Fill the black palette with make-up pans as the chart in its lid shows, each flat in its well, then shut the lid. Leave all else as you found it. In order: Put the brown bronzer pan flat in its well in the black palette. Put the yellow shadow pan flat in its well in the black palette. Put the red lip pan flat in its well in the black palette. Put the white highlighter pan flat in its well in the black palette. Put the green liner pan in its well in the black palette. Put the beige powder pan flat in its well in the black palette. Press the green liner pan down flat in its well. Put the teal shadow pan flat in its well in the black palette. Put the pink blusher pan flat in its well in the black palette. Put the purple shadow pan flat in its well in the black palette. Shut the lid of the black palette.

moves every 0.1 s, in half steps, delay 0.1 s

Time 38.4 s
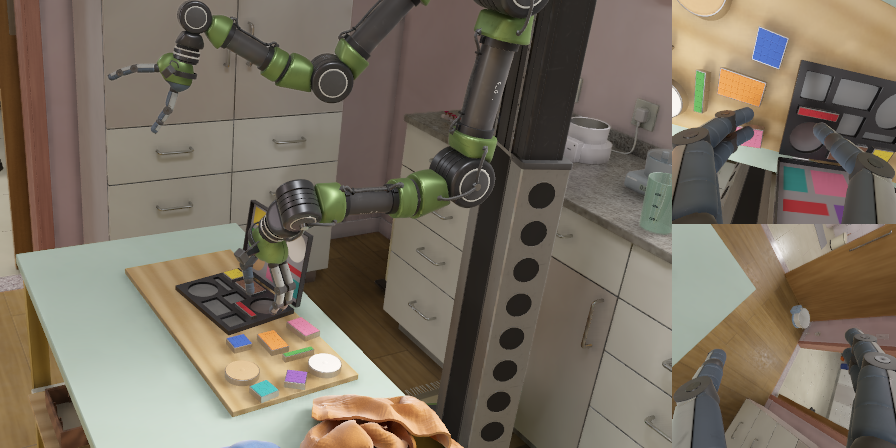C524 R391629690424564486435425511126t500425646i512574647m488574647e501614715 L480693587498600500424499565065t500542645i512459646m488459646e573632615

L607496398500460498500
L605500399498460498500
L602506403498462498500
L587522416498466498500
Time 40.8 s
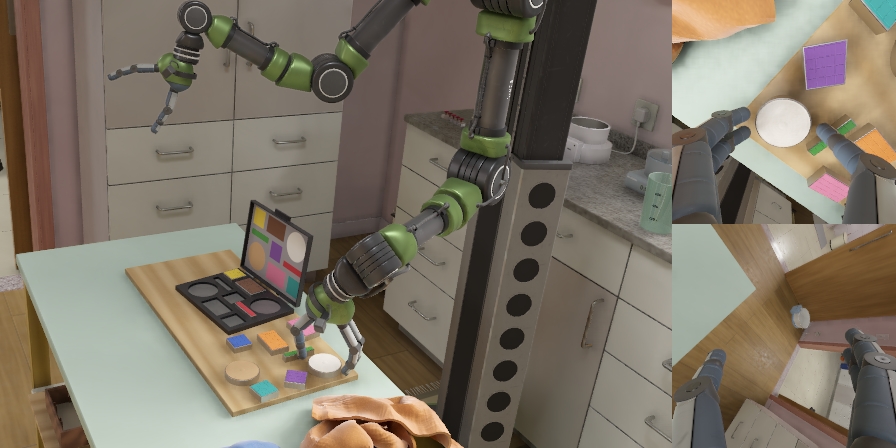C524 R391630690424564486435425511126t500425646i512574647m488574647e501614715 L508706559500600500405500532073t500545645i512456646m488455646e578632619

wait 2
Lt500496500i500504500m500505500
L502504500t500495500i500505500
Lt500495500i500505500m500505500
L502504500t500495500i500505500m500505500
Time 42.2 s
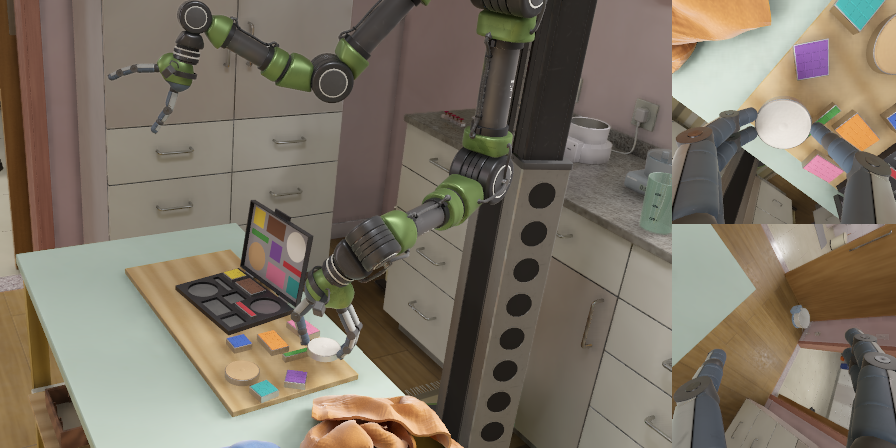C524 R391629690424564486435425511126t500425646i512574647m488574647e501614715 L505696564500600500406500534056t500537645i512463647m488463646e581632621

L421478622502518500500t500491499
L418484630502520500500
L417486634500520502500
L417488632502520502500
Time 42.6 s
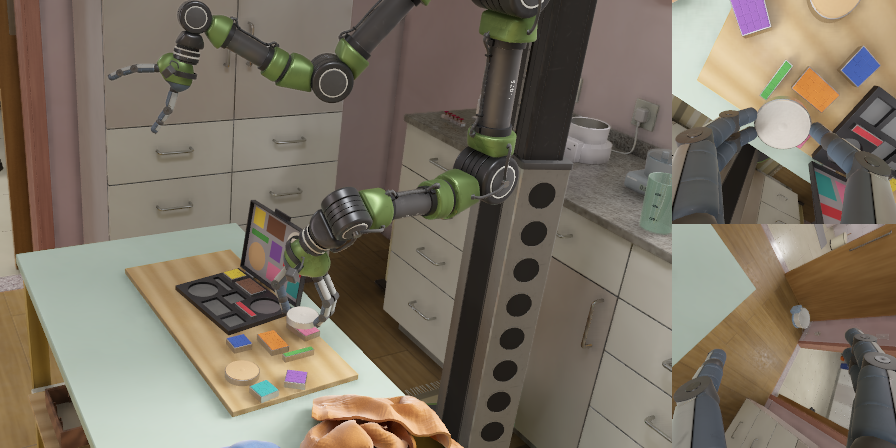C524 R391630690424564486435425511126t500425646i512574647m488574647e501614715 L493692583501600500410501544056t500536645i512463647m488463646e582632620

L420498626502520502500
L427512613502518500500
L445530587
L466546556502508500500
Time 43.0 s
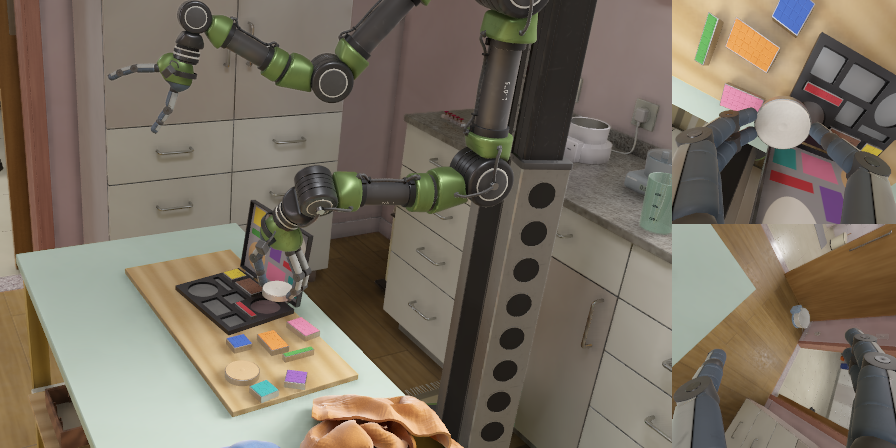C524 R391629690424564486435425511126t500425646i512574647m488574647e501614715 L480692603501600499415501553056t500536645i512463647m488463646e577632617

L484546527502504502500
L496538511
L500522502
L502512500
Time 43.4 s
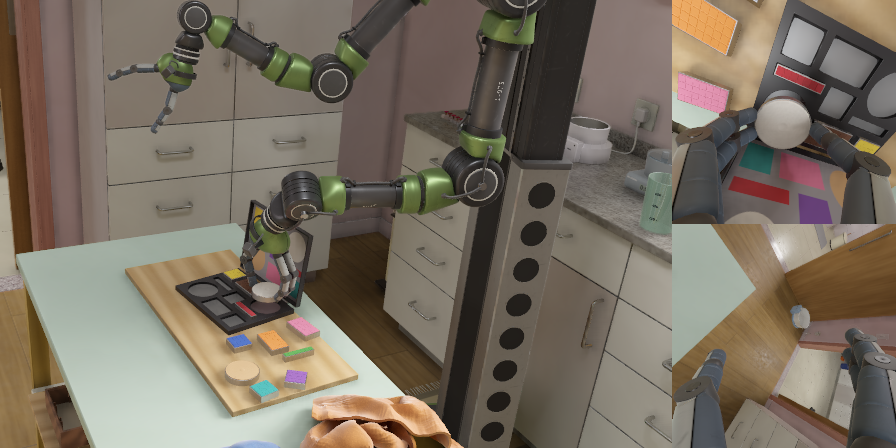C524 R391630690424564486435425511126t500425646i512574647m488574647e501614715 L476699608500600500417500555056t500536645i512463647m488463646e575632617

L500506498
hold
hold
hold
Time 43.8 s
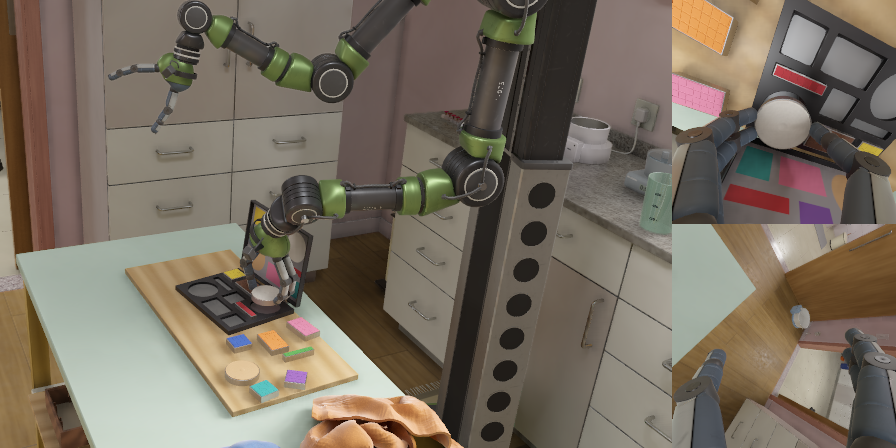C524 R391630690424564486435425511126t500425646i512574647m488574647e501614715 L476700608500600500417500555056t500536645i512463647m488463646e575632617

hold
L502514500
L502526502
L500534502
L500530502
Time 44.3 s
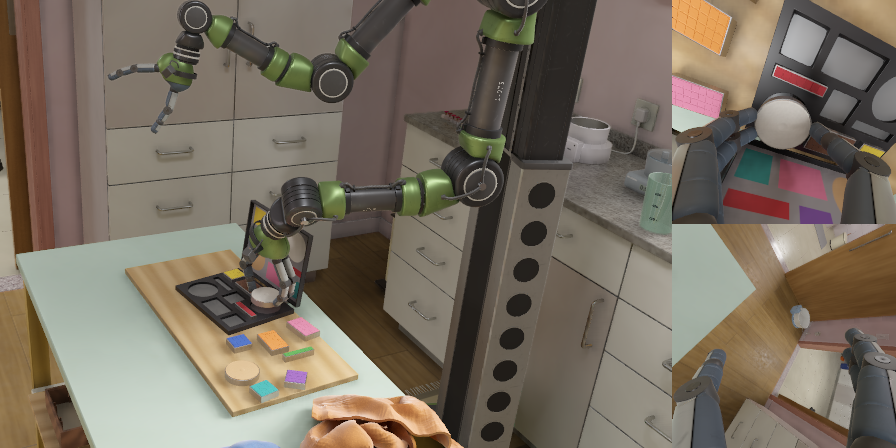C524 R391629690424564486435425511126t500425646i512574647m488574647e501614715 L476701608500600500417500555056t500536645i512463647m488463646e574632617

L502520500
hold
hold
L502506500
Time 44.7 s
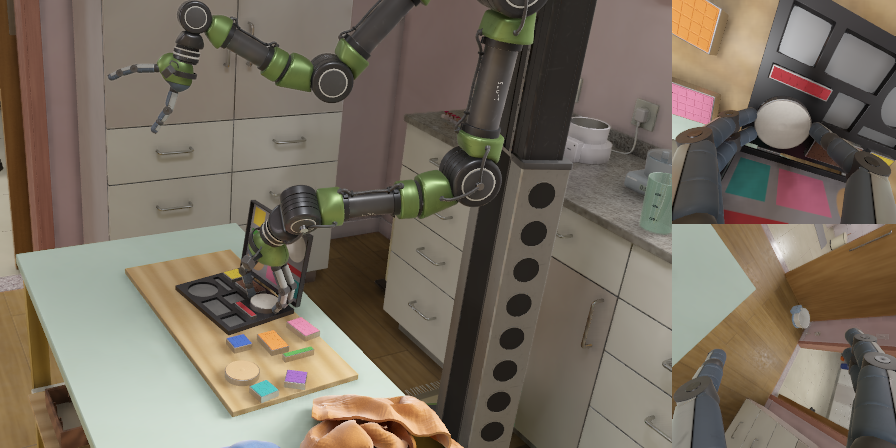C524 R391629690424564486435425511126t500425646i512574647m488574647e501614715 L476705608500600500417500555056t500536645i512463647m488463646e574632617

hold
hold
L502496500
L502490500
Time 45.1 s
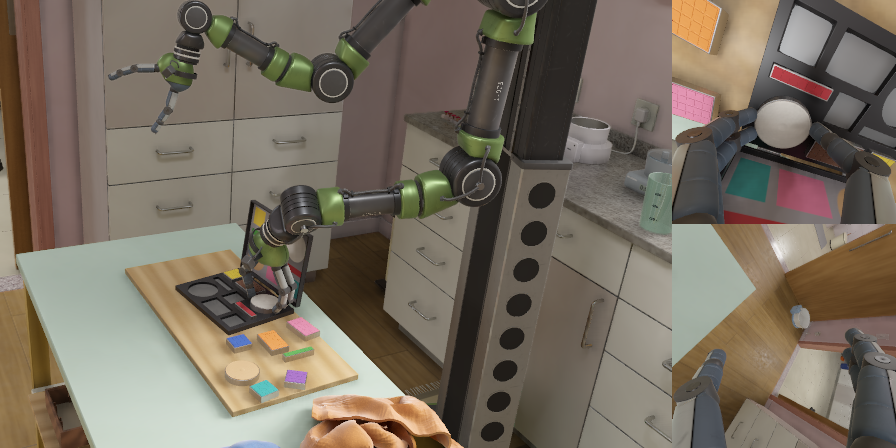C524 R391629690424564486435425511126t500425646i512574647m488574647e501614715 L476705608500600500417500555056t500536645i512463647m488463646e573632617

L502490500502500498500
L502492500503500496500
L502500500
L502508500
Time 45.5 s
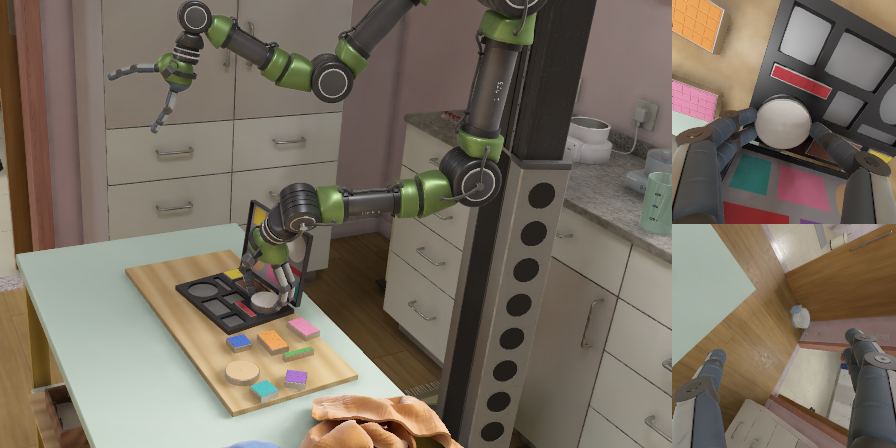C524 R391629690424564486435425511126t500425646i512574647m488574647e501614715 L476703608501600501417501555056t500536645i512463647m488463646e573632617

L502512500
L502512500
hold
hold
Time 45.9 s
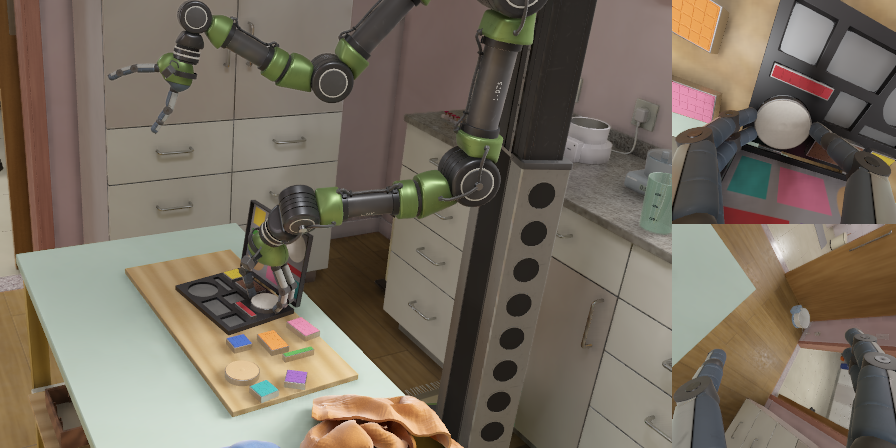C524 R391629690424564486435425511126t500425646i512574647m488574647e501614715 L476705608501600501417501555056t500536645i512463647m488463646e573632616

hold
hold
Lt500496500i500504500m500504500
L502502500t500501500i500500501m500501500
Lt500502500i500498500m500499500
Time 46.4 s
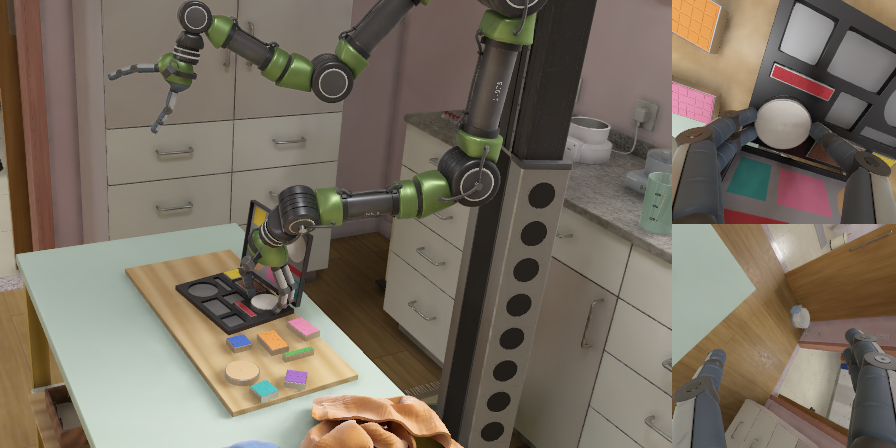C524 R391630690424564486435425511126t500425646i512574647m488574647e501614715 L476705608502600501417501555056t500537645i512463647m488463647e573632617

L502500500t500503500i500497500m500497500
L502484502t500504500i500496500m500496500
L502466498
L512450484500506500500m500498500
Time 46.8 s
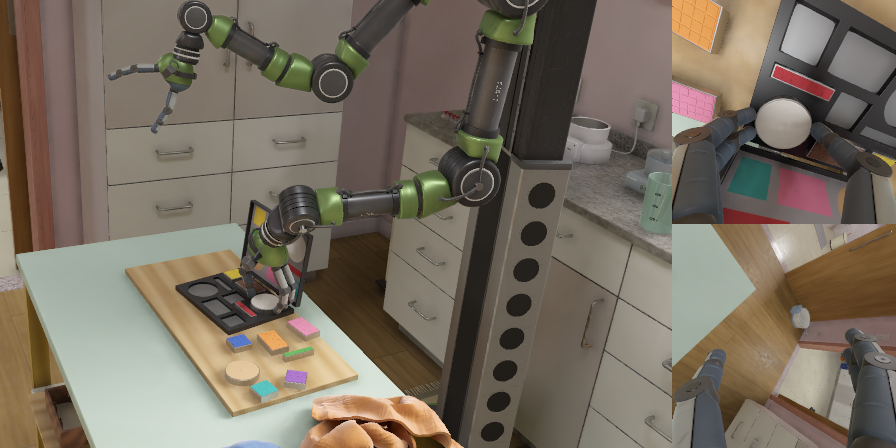C524 R391630690424564486435425511126t500425646i512574647m488574647e501614715 L476704608502600501417501555063t500540645i512460647m488460647e573632617

L522448464500512500500
L541458433500522500500t500501500
L555472405500528502500
L567484385500534502500
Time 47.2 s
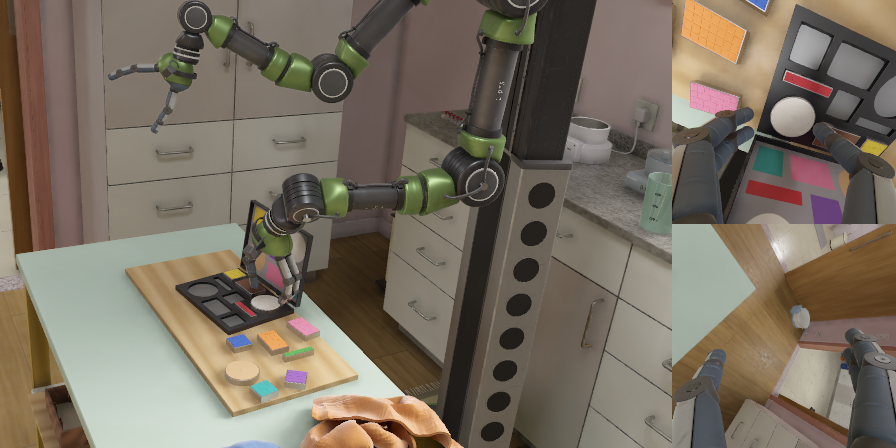C524 R391629690424564486435425511126t500425646i512574647m488574647e501614715 L479696604501600501420501560065t500541645i512459647m488459647e575632617

L573490378498538502500
L573494376498538502500
L570500382498538502500
L560514398500532500500
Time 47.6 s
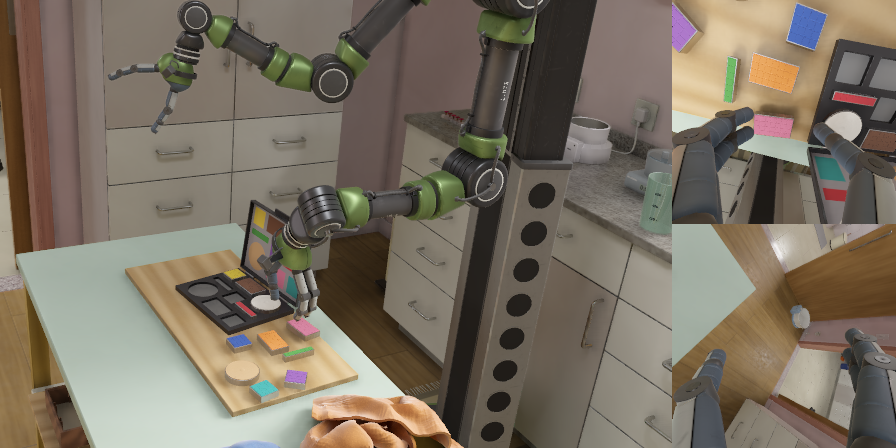C524 R391629690424564486435425511126t500425646i512574647m488574647e501614715 L491694582500600500435500576066t500542645i512459647m488459647e575632616

L547532420500526500500
L531546451
L516550475
L506538493
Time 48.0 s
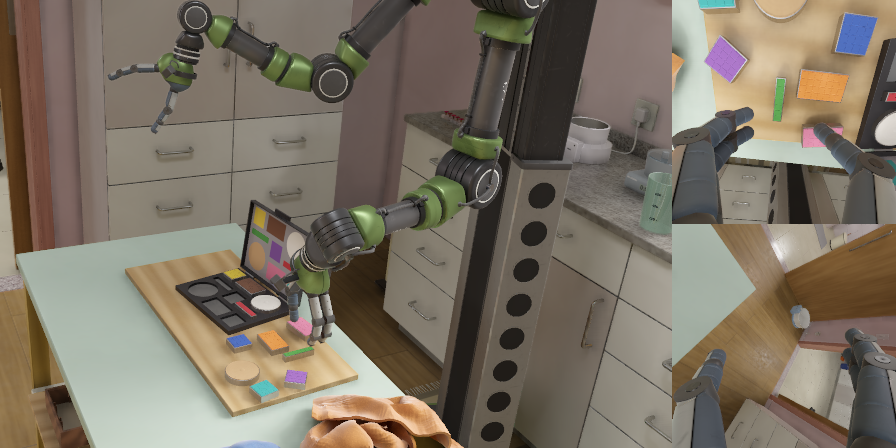C524 R391629690424564486435425511126t500425646i512574647m488574647e501614715 L498697570499600501446499584066t500542645i512459647m488459647e572632612

L502522498
L502508500498500500500
hold
hold
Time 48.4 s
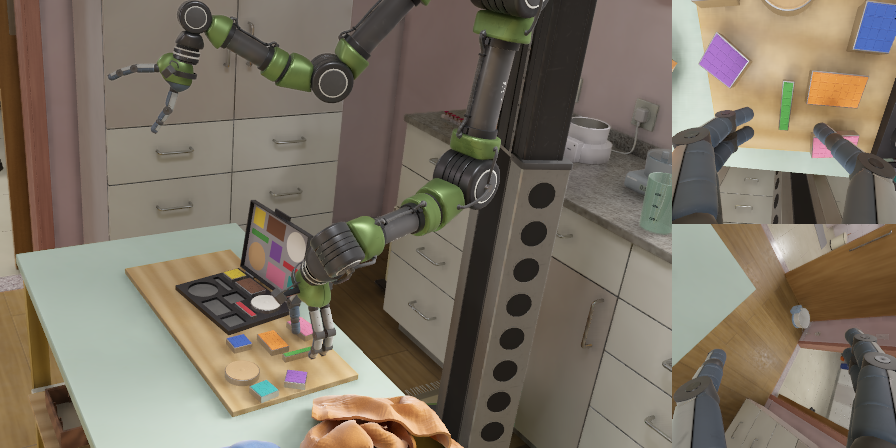C524 R391629690424564486435425511126t500425646i512574647m488574647e501614715 L499702569500600500447500585066t500542645i512459647m488459647e571632612

L498502500t500496500i500504500m500504500
L496504499t500495500i500505500m500505500
L496508499t500495500m500505500
L500510500t500495500i500505500m500505500
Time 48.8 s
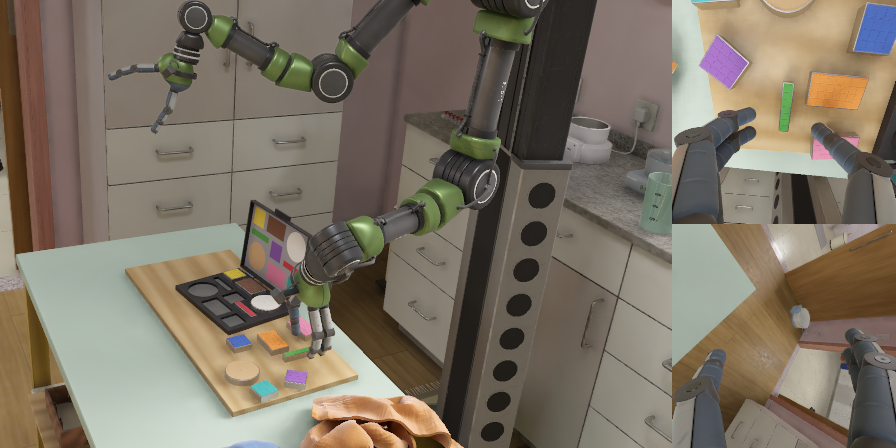C524 R391629690424564486435425511126t500425646i512574647m488574647e501614715 L498702568500600500447500585058t500538645i512463647m488463647e571632611

L502510500t500495500i500505500m500505500
L502510500t500495500i500505500m500505500
L502510500t500495500i500505500m500505500
L502510500t500495500i500506500m500505500
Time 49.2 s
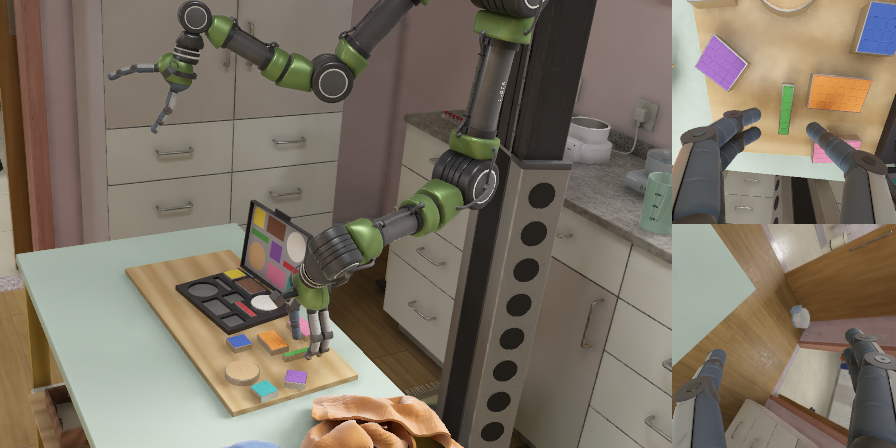C524 R391629690424564486435425511126t500425646i512574647m488574647e501614715 L498704568500600500447500585047t500532645i512468647m488468647e570632611

L502510500t500495500i500506500m500505500
L502510500t500495500i500506500m500505500
L502510500t500495500i500506500m500505500
L502510500t500496500i500506500m500505500
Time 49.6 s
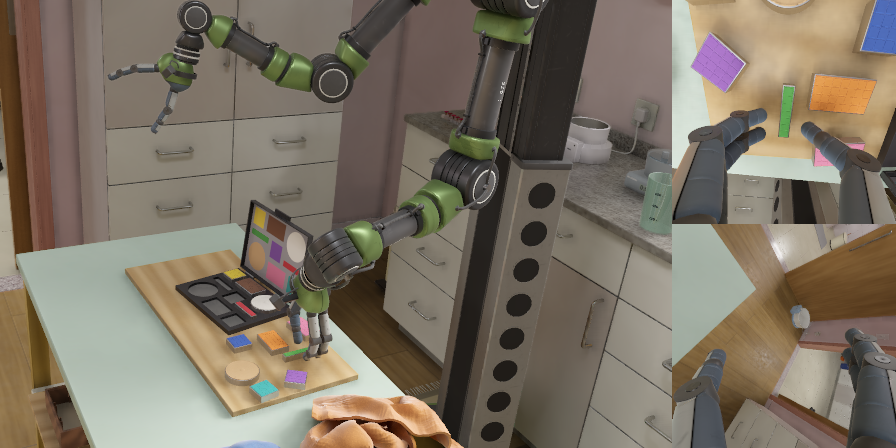C524 R391629690424564486435425511126t500425646i512574647m488574647e501614715 L499705568500600500447500585035t500526645i512475647m488474647e570632611

L502508500t500496500i500506500m500505500
L502508500t500496500i500506500m500505500
L502508502t500496500i500506500m500505500
Lt500496500i500506500m500505500
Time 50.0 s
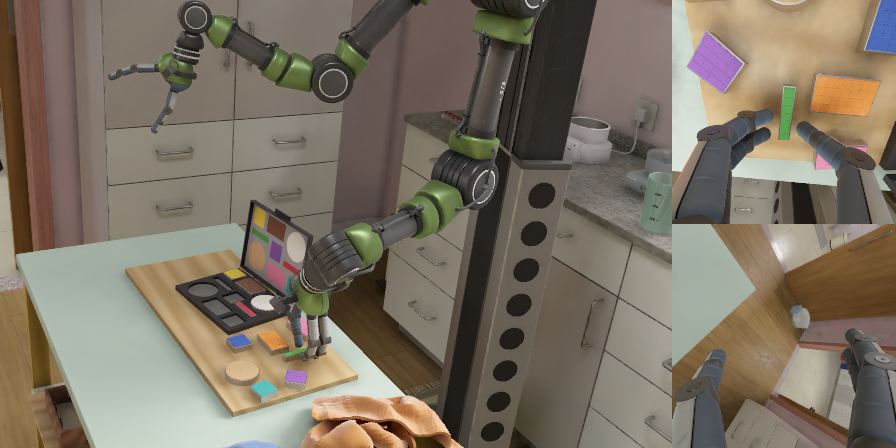C524 R391629690424564486435425511126t500425646i512574647m488574647e501614715 L499706568500600500447500585023t500521645i512482647m488480647e570632611

Lt500496500i500506499m500505500
L500500500t500496500i500506499m500505500
Lt500496500i500506500m500505500
Lt500496500m500505500
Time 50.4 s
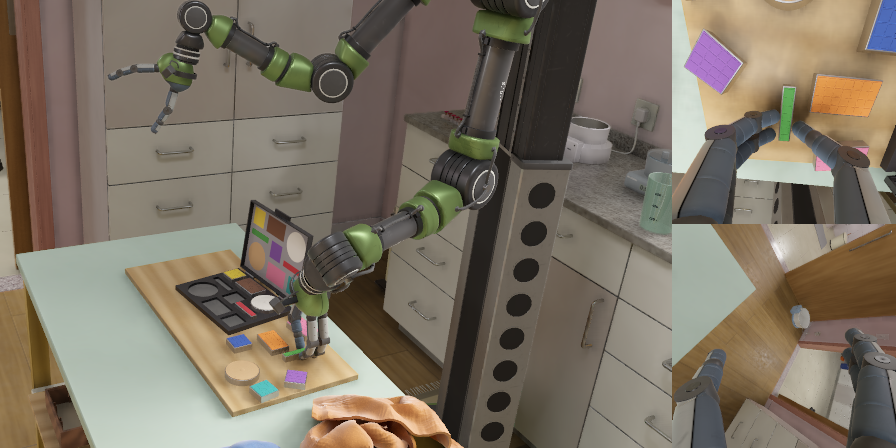C524 R391629690424564486435425511126t500425646i512574647m488574647e501614715 L498707568500600500447500585013t500517645i512488647m488485647e570632610

L502498500t500496500i500505500m500505500
L502490500t500499500i500501500m500501500
L502470502500502500500t500497498i500504498m500503498
L499450506500504500500t500493497i500506497m500505498
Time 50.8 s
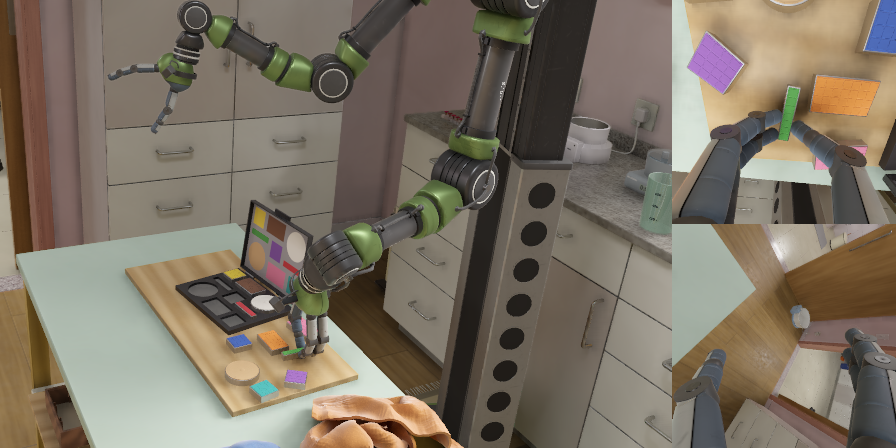C524 R391629690424564486435425511126t500425646i512574647m488574647e501614715 L498705568500600500447500585011t500516646i512489647m488487647e570632611

L482438525500520500500t500491496i500508496m500506497
L463438549498538500500i500507497
L433450578498558500500
L410466598496568501500
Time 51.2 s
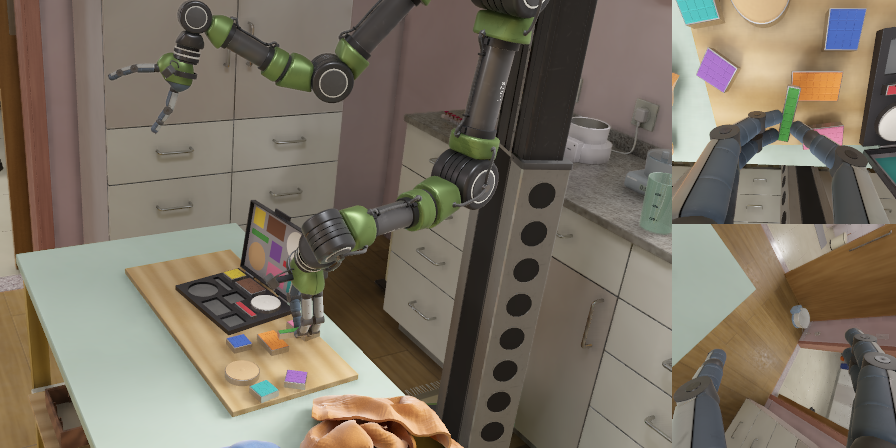C524 R391629690424564486435425511126t500425646i512574647m488574647e501614715 L493695575500600499462501592009t500515645i512490647m488488646e569632611

L394484606494564501500
L385500609492554500500
L378512603489540502500
L375522600487530501500
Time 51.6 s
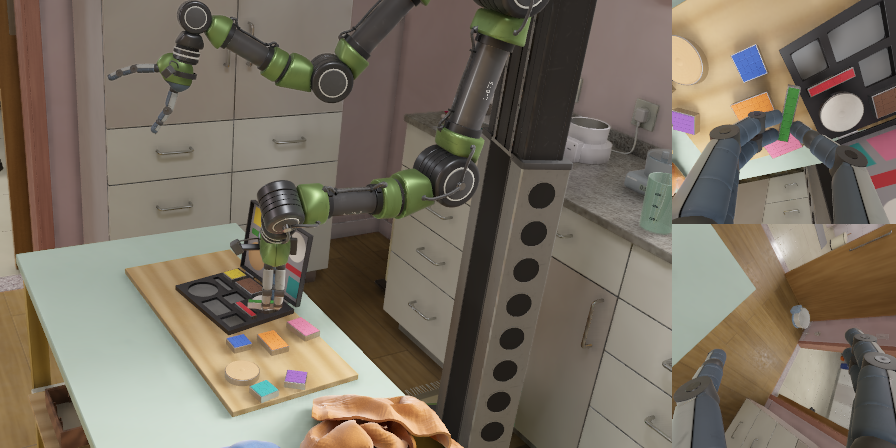C524 R391630690424564486435425511126t500425646i512574647m488574647e501614715 L475694591499600494494506600009t500515645i512490647m488488646e557629609

L377524599487528503500
L385520600491532504500
L410508598497548504500
L440496592504562501500
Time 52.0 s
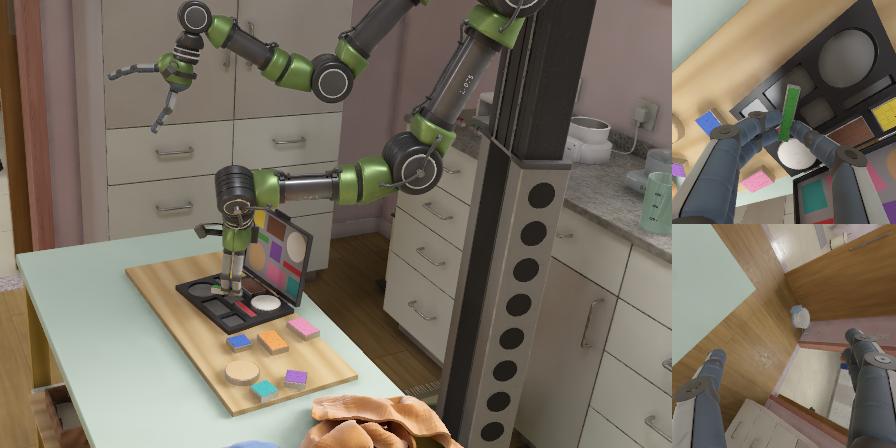C524 R391630690424564486435425511126t500425646i512574647m488574647e501614715 L457697605497599489509512599009t500515645i512490647m488488646e543626610

L471484580507574497500
L491480570509580494500
L504484558512580490500
L512492551513576488500
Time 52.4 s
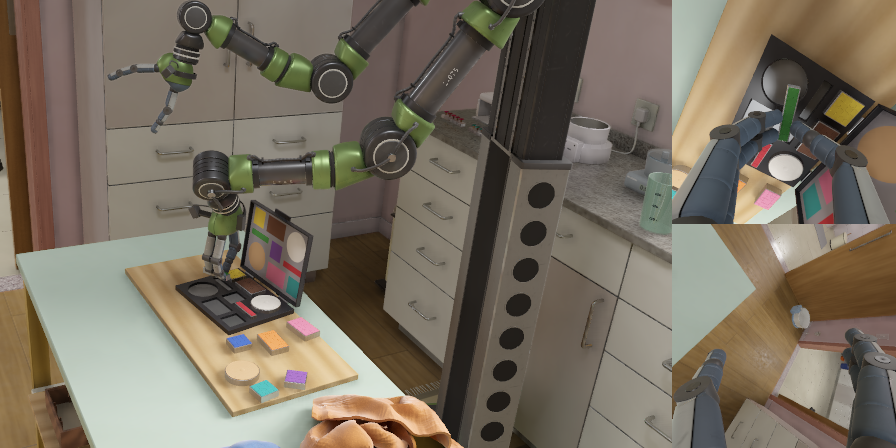C524 R391629690424564486435425511126t500425646i512574647m488574647e501614715 L452694620496600495553507584009t500515645i512490647m488488646e529619614

L512510539508562489500
L511526527506544493500
L509532514503526496500
L505530505
